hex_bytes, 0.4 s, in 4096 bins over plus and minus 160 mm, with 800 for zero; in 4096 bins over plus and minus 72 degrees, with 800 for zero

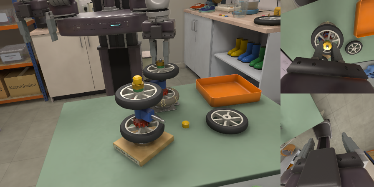R -367 133 763, 0 100 0, -99 0 13, 94. L 47 219 667, 0 100 0, 96 0 -28, 28. Camera 394, -4 45 89, 100 9 0

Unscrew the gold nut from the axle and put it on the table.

8008008008008008000008047FE8008008012E2E5E
